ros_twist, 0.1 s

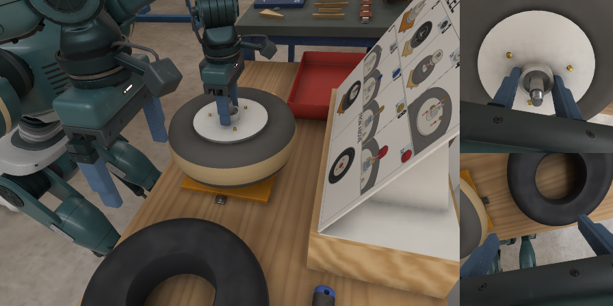R 457 -297 266, 1 -1 -100, 0 -100 1, 110. L 477 -12 154, 0 0 -100, -1 -100 0, 44. Base. Camera 685 -541 529, -29 70 -65, 95 30 -10

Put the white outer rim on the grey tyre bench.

right_twist: {linear: {x: 0.000, y: 0.000, z: 0.000}, angular: {x: 0.00, y: 0.00, z: 0.00}}
right_gripper: {position: 0.110}
left_twist: {linear: {x: 0.002, y: 0.001, z: 0.141}, angular: {x: 0.00, y: 0.00, z: 0.00}}
left_gripper: {position: 0.034}
cmd_vel: {linear: {x: 0.000, y: 0.000}, angular: {z: 0.00}}
